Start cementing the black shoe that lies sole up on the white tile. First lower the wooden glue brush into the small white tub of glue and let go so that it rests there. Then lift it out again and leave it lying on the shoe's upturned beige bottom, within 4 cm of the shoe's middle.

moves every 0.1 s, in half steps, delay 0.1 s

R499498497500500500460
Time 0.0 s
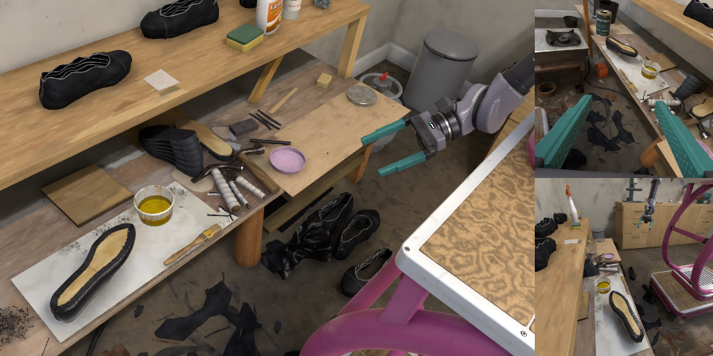C546 R575663428412543479472491596080e671548438

R488502497501498498460
R474508495503496495460
R451518491504494491500
R432526486507492485474
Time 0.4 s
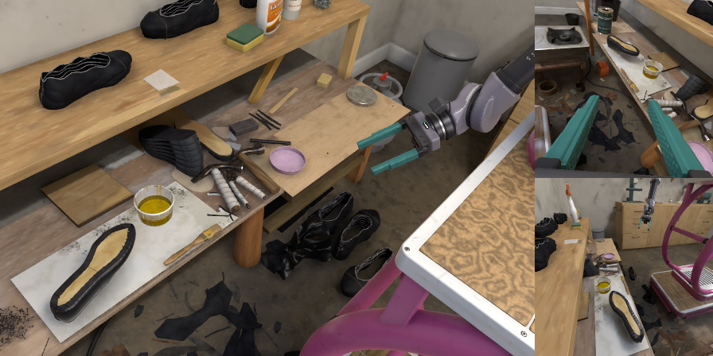C546 R571665428414546477470491595047e669548439

R417530484508492482500
R408532484510490483500
R405534483510488483500
R405536483509488480500
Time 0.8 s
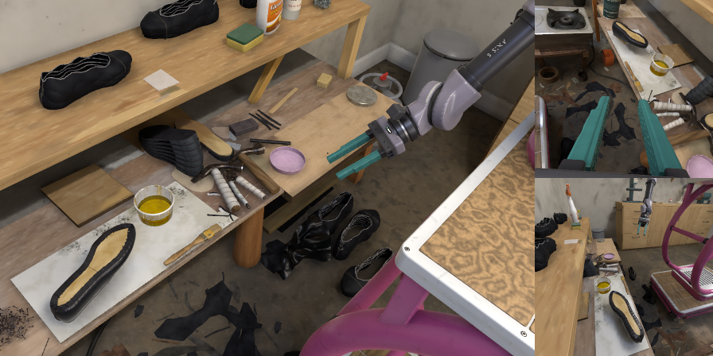C546 R553672425422556475462489592036e657553445

R405536483510490478500
R405536483509490480500
R405534483509490480500
R405534483511490481500
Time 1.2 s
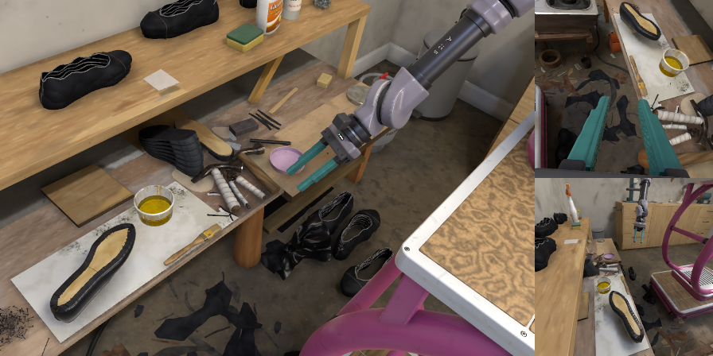C546 R533680421433569472453490588036e636558451

R406534483511488481500
R406536483510488483500
R405536483509490480500
R406536483509490480500
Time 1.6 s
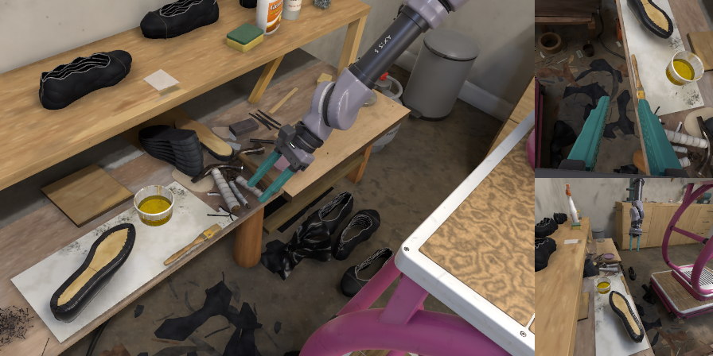C546 R513688418445579472445491583036e607560453

R406538483511490481500
R411542483510488483500
R415546483508488482500e291478395
R416550481511490481500e301496369
